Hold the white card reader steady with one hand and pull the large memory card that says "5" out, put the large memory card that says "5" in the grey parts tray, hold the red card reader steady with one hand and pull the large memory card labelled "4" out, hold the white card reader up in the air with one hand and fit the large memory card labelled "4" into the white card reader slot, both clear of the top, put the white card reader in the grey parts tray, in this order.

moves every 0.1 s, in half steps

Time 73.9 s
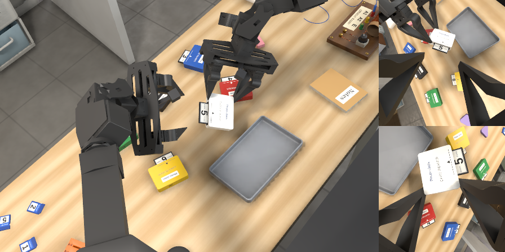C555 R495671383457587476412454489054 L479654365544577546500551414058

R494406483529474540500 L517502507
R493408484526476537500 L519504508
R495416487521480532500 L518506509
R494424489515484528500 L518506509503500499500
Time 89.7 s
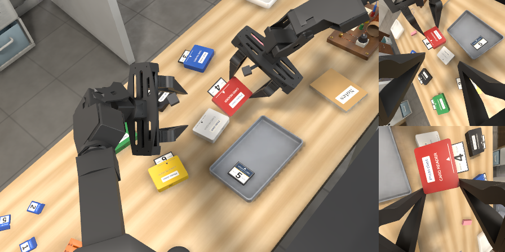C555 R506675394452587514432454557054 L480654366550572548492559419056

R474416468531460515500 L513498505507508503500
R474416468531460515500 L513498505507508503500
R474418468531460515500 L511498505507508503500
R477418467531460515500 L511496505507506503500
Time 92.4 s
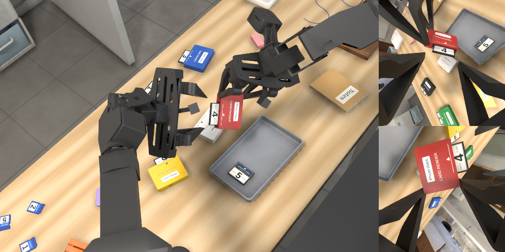C555 R500663380437575519423443471054 L488660369552571548481564426056

L522512509
L522510509
L521504511503498497500
L520500510
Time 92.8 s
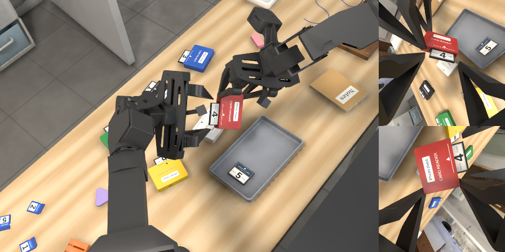C555 R500663380437575519423443471054 L491663370552570549482565426056

L515496511
hold
hold
hold
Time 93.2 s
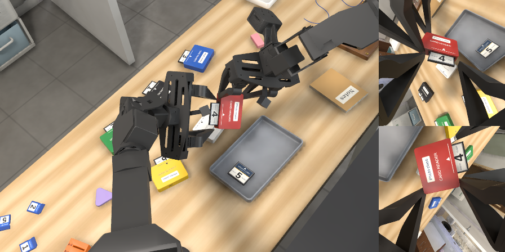C555 R500663380437575519423443471054 L492664370552570549482565426056

L502486505504498500460
L502486505504498500460
L502488505504500500460
L502488505504500500490
L503488503504500500490
L503488503504500500490
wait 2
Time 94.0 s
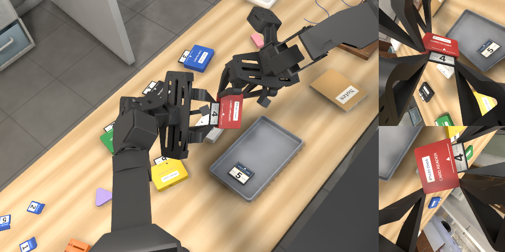C555 R500663380437575519423443470054 L492664371552570550483565426042

hold
L503488503502500501500
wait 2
R494466500498500506500 L488454504508498501500
R498486506500500500500 L472426504514496503500
R500494506503500499500 L464418503516494502500
R499500508 L459416505
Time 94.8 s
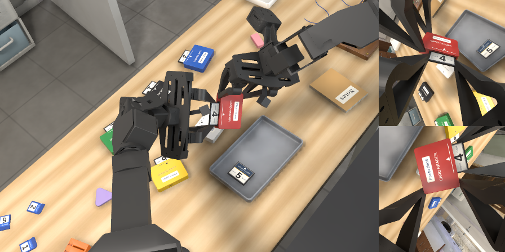C555 R500663380437575519423443471054 L492664370552570549483565426042

R502504512503500497500 L455414505517494505500
R504510512504498495500 L451412504
L451412504517492505500
L449412503
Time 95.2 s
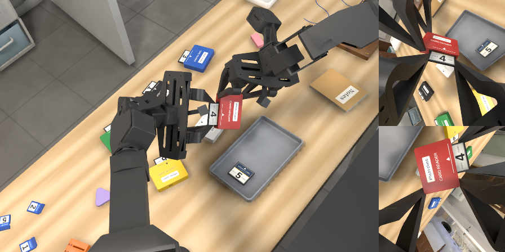C555 R499662379437575519423443471054 L492663370552570549483565426042

L448412505
R504510512
hold
hold
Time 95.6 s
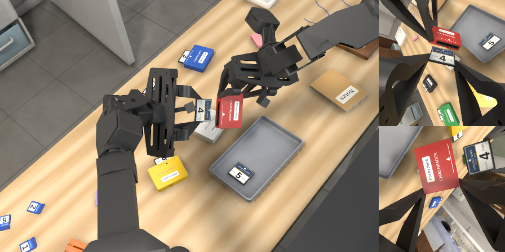C555 R500664381439576520422445470054 L486660370549569553485567427042

hold
hold
R500490504497504501500 L493442501
R501486509492510503500 L490442498512502503500
R503478514485516505500 L486438497
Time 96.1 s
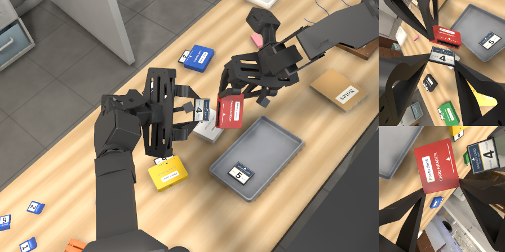C555 R500665381439577520421445472054 L485659370549569553485567427042

R503470519479524509500 L486436498
R506470522475530509500 L489436500512500503500
R507470525469534511500 L490436503
R507468525468536511500 L494436504
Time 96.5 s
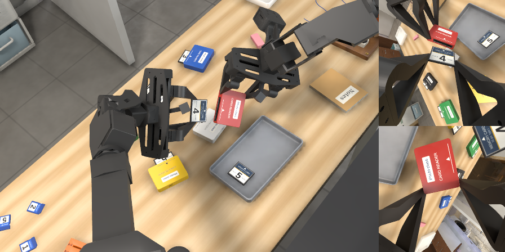C555 R501667384442579520418443493054 L484659369550569552484566427042

R508468527465538512500
R507466526465538512500
R507468526465540512500
R506470528466540510500
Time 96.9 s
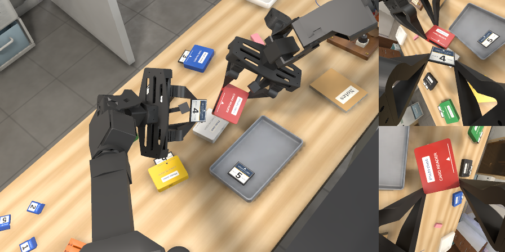C555 R503670388446582518420443520054 L484659369549569552484566427042

R506470528466540510500 L496438505
R506470528465538512500
R506472528467538512500
R506470528467540512500
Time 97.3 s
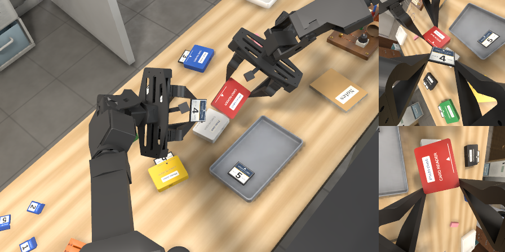C555 R505673393449585515428449546054 L483658369550569552484566427042

R506470528468540511500
R504470528465540512500
R504468528465540512500
R502470527465540512500
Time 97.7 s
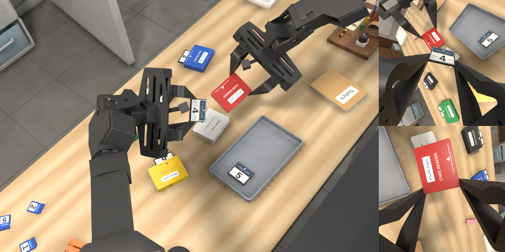C555 R507675397452587511441459569054 L483658369549569552484567427042

R501470529468540511500
R501476529468540511500
R501484529468540509500
R504496528467540506500
